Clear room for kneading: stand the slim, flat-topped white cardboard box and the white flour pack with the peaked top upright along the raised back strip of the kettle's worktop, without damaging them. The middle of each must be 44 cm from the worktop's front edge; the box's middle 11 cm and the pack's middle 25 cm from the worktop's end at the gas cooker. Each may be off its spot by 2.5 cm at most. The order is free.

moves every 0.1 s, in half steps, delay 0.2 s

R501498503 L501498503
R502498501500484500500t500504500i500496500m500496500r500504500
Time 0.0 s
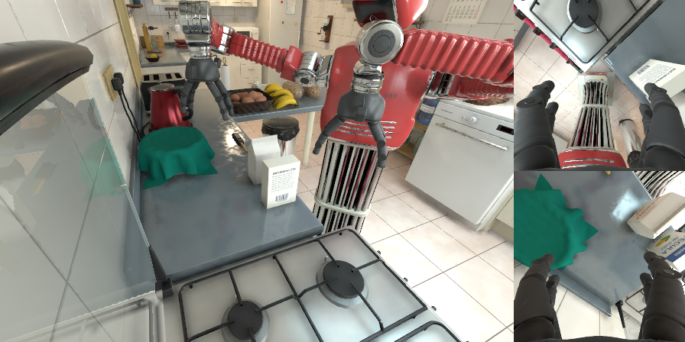C534 R461564426500600500592500460126t518426647i518574647m482574647r482426647e464522506 L554571376500600500408500540126t518574647i518426647m482426647r482574647e635524366

R502496501500456500500t500507500i500493500m500493500r500507500
R499496502500430500500t500510500i500490500m500490500r500510500
R499498502500408500500t500510500i500490500m500490500r500510500
R501498503500396500500t500509500i500490500m500490500r500510500e500500500
R501498503500392500500t500507500i500491500m500491500r500509500
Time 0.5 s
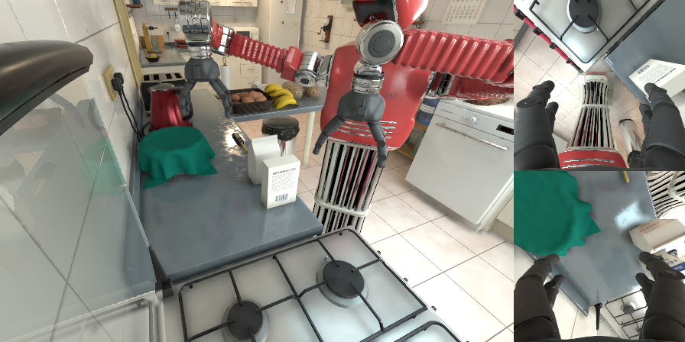C534 R461564426500600500600500490118t518433647i518567647m482567647r482433647e464523505 L554572376500600500408500540126t518574647i518426647m482426647r482574647e635524366

R502496501500394500500t500505500i500496500m500496500r500504500 L502496501
R502498501500394500500t500504500i500496500m500496500r500504500
R502496501500400500500t500501501i500490501m500490501r500510501e499504502
R501496503500410500500t500496500i500499500m500499500r500501500
R510498503498434504500t500499499i500500499m500500499r500500499
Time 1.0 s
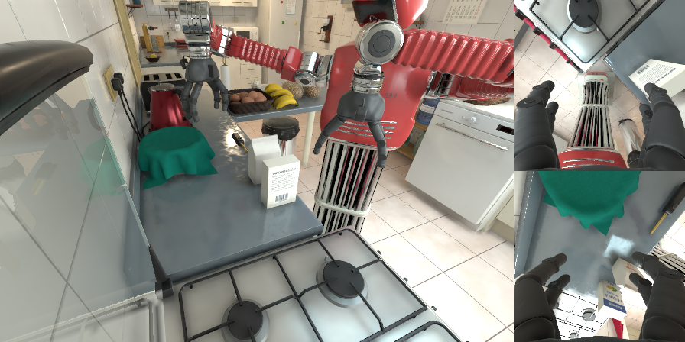C534 R461564426500600500562500578096t518444647i518556647m482556647r482444647e464524505 L554572376500600500408500540126t518574647i518426647m482426647r482574647e635524366

R525504504496458507500t500503500i500497500m500497500r500503500
R545510506497474510500t500514500i500482499m500482499r500518499
R566514508497478510500t500502500i500502500m500502500r500498500e502498510
R584520509497478510500
R591520508497478510500
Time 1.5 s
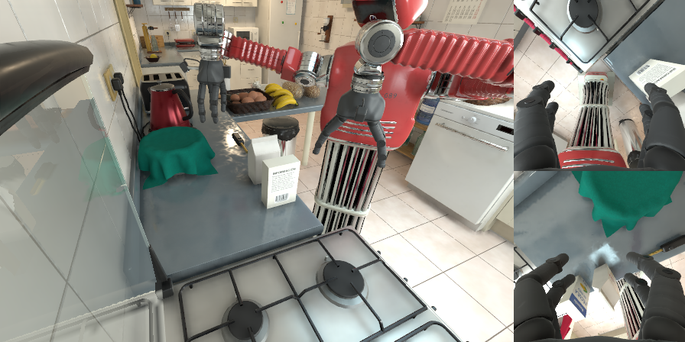C534 R466565426495600498511502599085t518447647i518548647m482548647r482452647e463526506 L554571376500600500408500540126t518574647i518426647m482426647r482574647e635524366

R595522510499478511500
R595522510500478509500
R596522508500478509500
R593522509502478510500e509462457
R582520508502480510500e513456455
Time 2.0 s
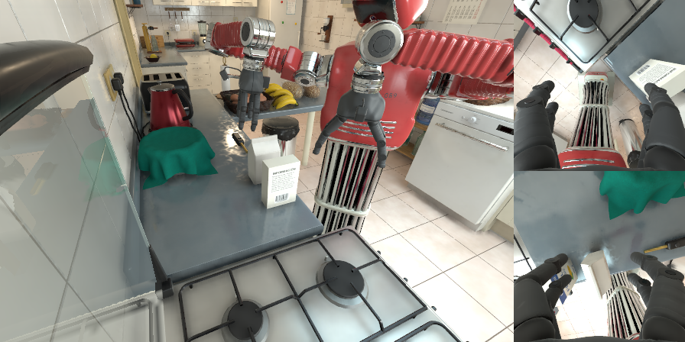C534 R490571428485599495489504599092t518446647i518554647m482554647r482446647e464523504 L554572376500600500408500540126t518574647i518426647m482426647r482574647e635523366

R569516507500480509500
R554510506500482509500
R536506505502488505500
R520504504501492503500
hold
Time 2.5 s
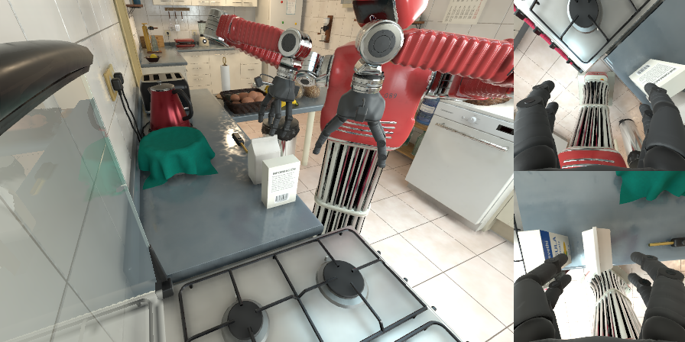C534 R511577429476597492470501595092t518446647i518554647m482554647r482446647e467513492 L554571376500600500408500540126t518574647i518426647m482426647r482574647e635524366

hold
hold
hold
hold
R501496503
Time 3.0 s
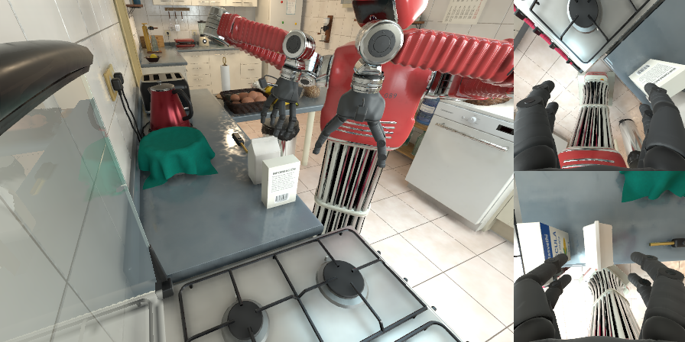C534 R513578429475596491466500594092t518446647i518554647m482554647r482446647e467512490 L554571376500600500408500540126t518574647i518426647m482426647r482574647e635523366

R502494501
R502494501
hold
hold
R496514500
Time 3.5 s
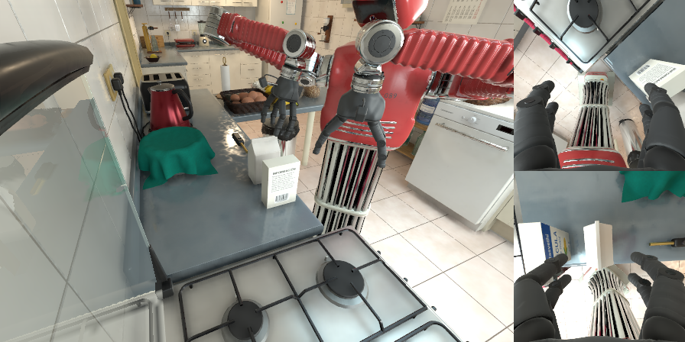C534 R513577429475597491466500594092t518446647i518554647m482554647r482446647e468512490 L554571376500600500408500540126t518574647i518426647m482426647r482574647e635524366

R487534495500498500500t500502500i500499500m500499500r500501500
R477558492500496500500t500505500i500496500m500496500r500504500
R473574490500494500500t500505500e488536498
R475570491i500496500m500496500r500504500
R481554492498496499500t500502500i500495500m500495500r500505500
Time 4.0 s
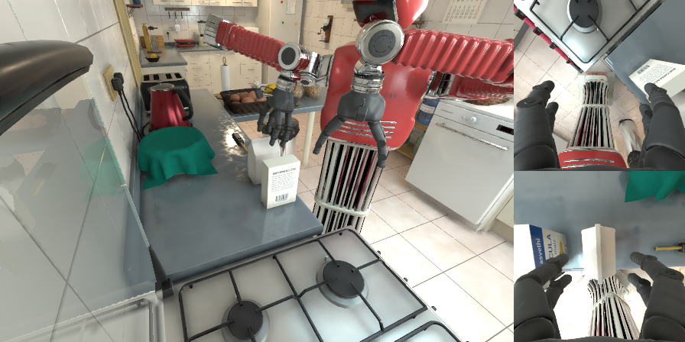C534 R509587428476597491465500594087t518449647i518552647m482552647r482448647e466516489 L554572376500600500408500540126t518574647i518426647m482426647r482574647e635523366

R488540496
R492526498t500502500i500495500m500495500r500505500
R496512500t500502500i500495500m500495500r500505500
Rt500503500i500495500m500495500r500505500
Rt500503500i500495500m500495500r500505500
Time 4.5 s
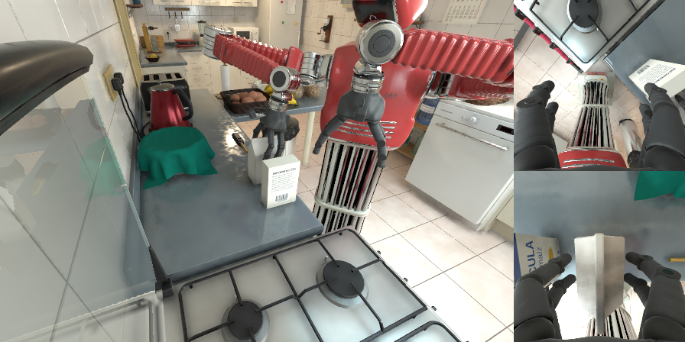C534 R505600426476597490462500593078t518452647i518546647m482546647r482454647e464524489 L554571376500600500408500540126t518574647i518426647m482426647r482574647e635524366

Rt500503500i500495500m500495500r500505500
Rt500504500i500500499m500495500r500505500
Rt500505500i500501500m500501500r500500499
Rt500505500m500501500r500499500
Rt500505500
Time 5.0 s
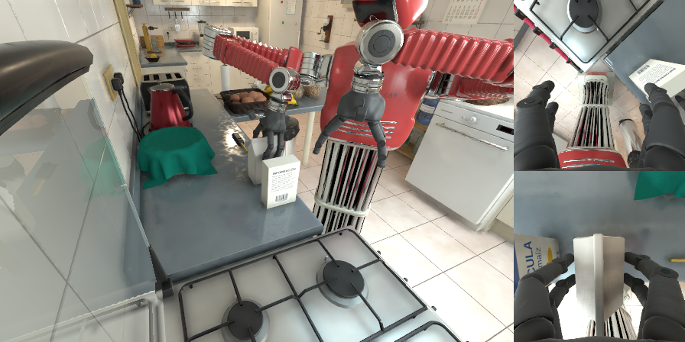C534 R505600426476597490462500593070t518457647i518543647m482542647r482459647e463524489 L554571376500600500408500540126t518574647i518426647m482426647r482574647e635524366

Rt500502500i500495500m500495500r500505500
R501496503t500506499i500488499m500487499r500512499
R501494503t500511498i500481497m500480497r500519497
R502488501t500512498m500481497
R502476501i500483498
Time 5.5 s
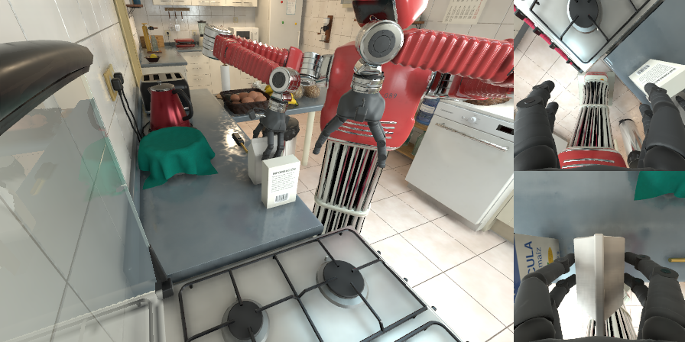C534 R505600426476597490462500593067t518460647i518542647m482542647r482459647e463524489 L554571376500600500408500540126t518574647i518426647m482426647r482574647e635524366

R502468501i500484498
R501466503
R501472503
hold
R502492501
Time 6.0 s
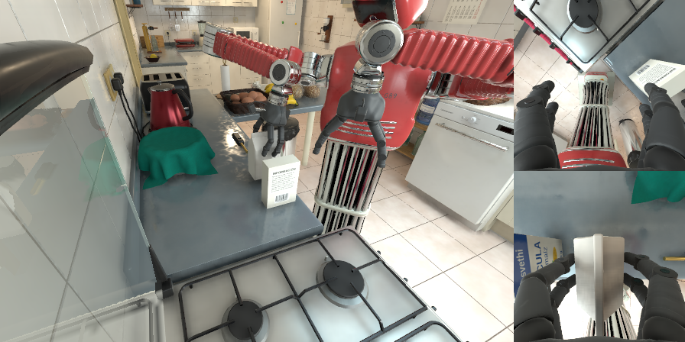C534 R505594426476597490462500593064t518460647i518541646m482540647r482460646e464523491 L554571376500600500408500540126t518574647i518426647m482426647r482574647e635523366

hold
hold
R487494495e502496505
R466494487
R443494474
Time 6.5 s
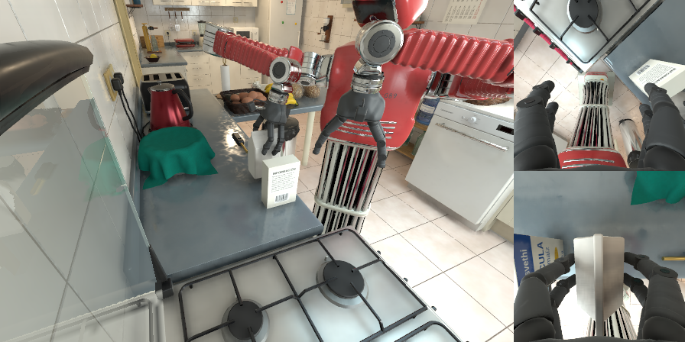C534 R505594426476597490462500593064t518460647i518541646m482540647r482460646e464522491 L554572376500600500408500540126t518574647i518426647m482426647r482574647e635524366

R423494466
R411492459499500502500e493530512
R407492457
R405492456
R407492457
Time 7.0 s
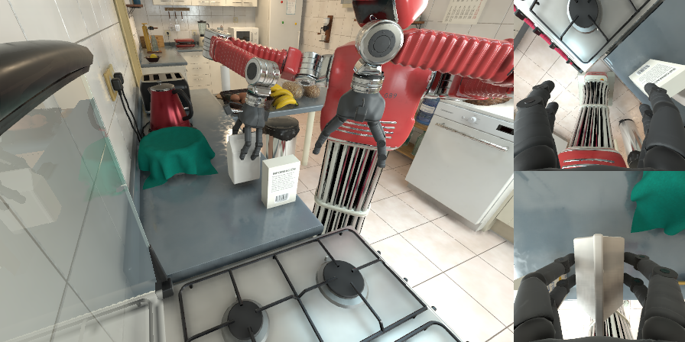C534 R485593417476597490462500593064t518460647i518541646m482540647r482460646e463527495 L554571376500600500408500540126t518574647i518426647m482426647r482574647e635523366

R408492455
R408492455
R406492454e503492472
R408490455e505490464
R408490455e506494460
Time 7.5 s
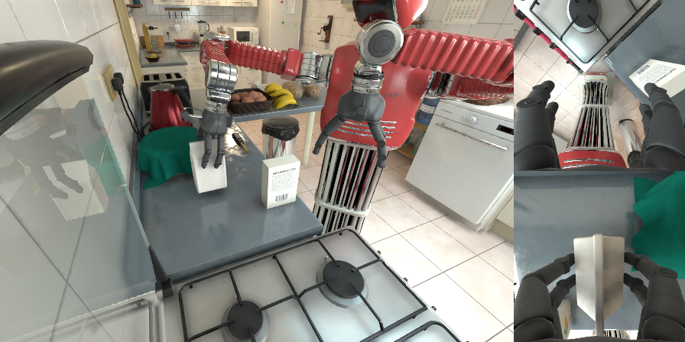C534 R459593405477597491462500593064t518460647i518541646m482540647r482460646e462529492 L554572376500600500408500540126t518574647i518426647m482426647r482574647e635523366

R405490456
R410492456
R416496457
R434508467
R455516478
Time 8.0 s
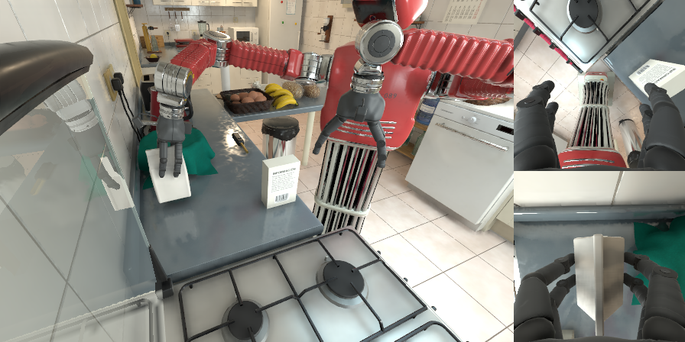C534 R433593393477597491462500593064t518460647i518541646m482540647r482460646e464528480 L554572376500600500408500540126t518574647i518426647m482426647r482574647e635523366

R479518489
R496516495
R503506499
R504498502
hold
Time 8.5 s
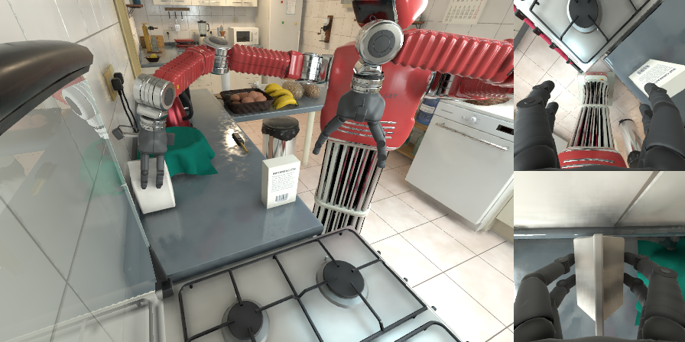C534 R424599389476597490462500593064t518460647i518541646m482540647r482460646e465532472 L554572376500600500408500540126t518574647i518426647m482426647r482574647e635524366

hold
hold
R502492501
R502496501t500506499i500492499m500491499r500509499
Rt500499500i500499500m500499500r500501500
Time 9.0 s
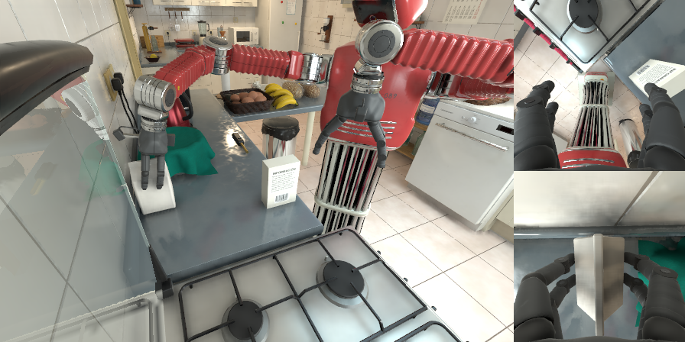C534 R424599389476597490462500593064t518460647i518541646m482540647r482460646e465532472 L554572376500600500408500540126t518574647i518426647m482426647r482574647e635524366

Ri500501500m500501500r500499500
hold
Rt500499500i500501500m500501500r500499500
R501498503
R501498503t500495500i500504500m500504500r500495500
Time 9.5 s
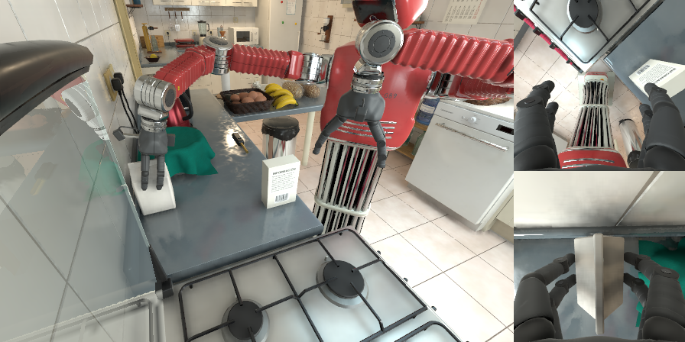C534 R424599388476597490462500593068t518459647i518543646m482542647r482458647e465532472 L554571376500600500408500540126t518574647i518426647m482426647r482574647e635524366

Rt500492500i500508500m500508500r500492500
Rt500491500i500509500m500509500r500491500
R501498503i500506500
hold
hold
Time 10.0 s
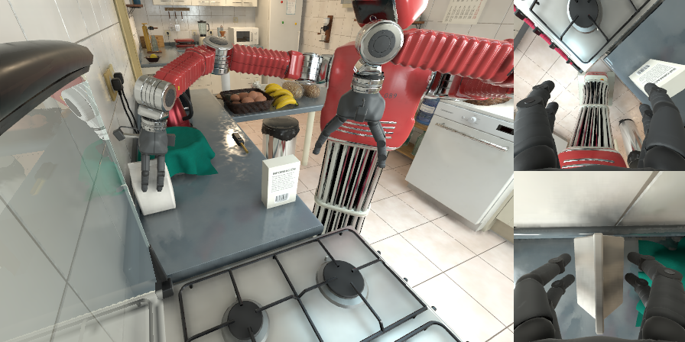C534 R424599389476597490462500593085t518450647i518550647m482550647r482450647e465532472 L554572376500600500408500540126t518574647i518426647m482426647r482574647e635524366

hold
R501496503
R503494504
R511482506 L510496498
R519466510 L522496493
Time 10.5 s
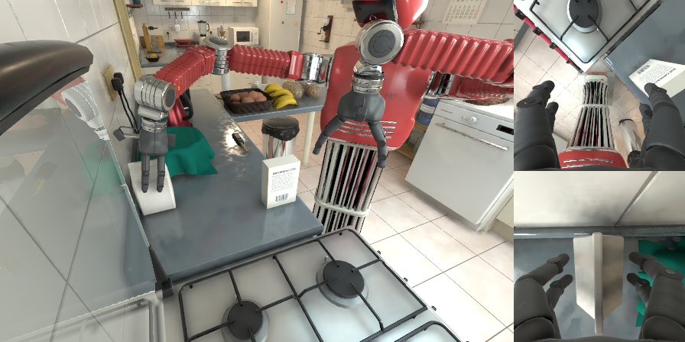C534 R424599389476597490462500593088t518448647i518552647m482552647r482448647e465532472 L554572376500600500408500540126t518574647i518426647m482426647r482574647e635524366

R533442515 L542496486
R546426520e500464530 L557498478
R559422520 L571498472
R571428520t500504500i500498500m500499500r500502500 L581496468
R588446518t500507500i500495500m500495500r500505500 L586496467
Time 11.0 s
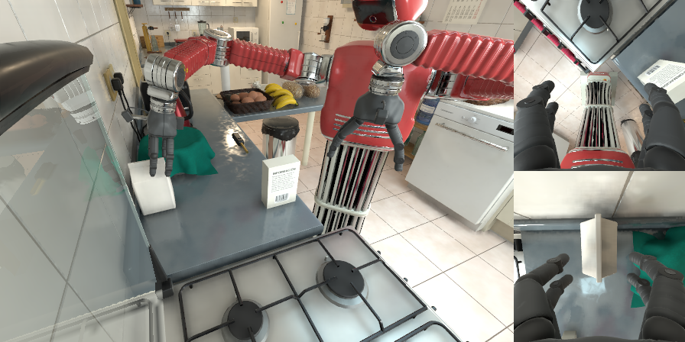C534 R432586392476596490462501593088t518448647i518552647m482552647r482448647e465527477 L564572372500600500408500540126t518574647i518426647m482426647r482574647e643524364

R602466514i500491500m500492500r500509500 L583498467
R606484509502502501500t500503500i500495500m500491500r500505500 L575498470
R606496505501502503500i500495500m500496500r500505500 L562498477
R606500505499500502500i500497500m500496500r500503500e508480489 L545498483
R606498505499500502500t500501500i500497500r500503500 L528496490
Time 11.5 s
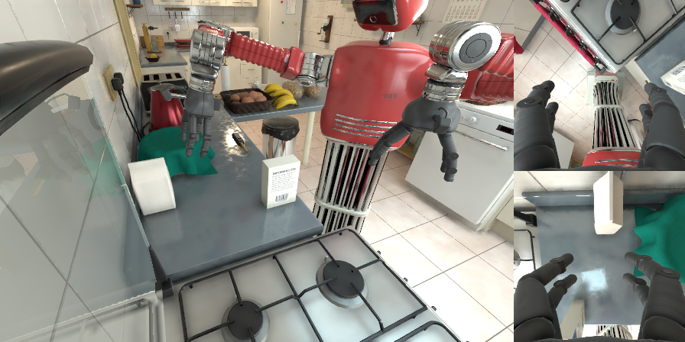C534 R458576395474596490463500593075t518455647i518545647m482544647r482455647e465521483 L586572362500600500408499540126t518574647i518426647m482426647r482574647e665527362

R608498506499500502500t500503500 L514496496
R606502505499502502500t500501500i500498500r500502500
R609500504498502504500t500504499i500492499m500492499r500508499e522472459
R606500505t500501500i500499500m500499500r500501500e527468453
R606498505499500502500t500503500i500497500m500497500r500503500
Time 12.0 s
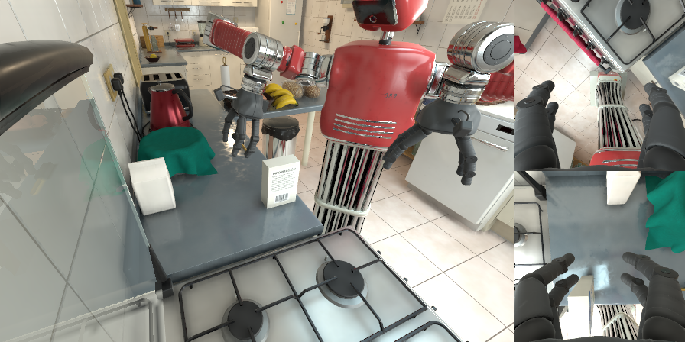C534 R488577395471595489464500593070t518456647i518542647m482542647r482458647e468516477 L591572360500600500408500540126t518574647i518426647m482426647r482574647e671528362

R604498506498500504500t500501500i500504500m500504500r500496500
R590500505498500504500i500503500r500497500
R575500504499500502500
R554498504
R537498504500500500500e524484477
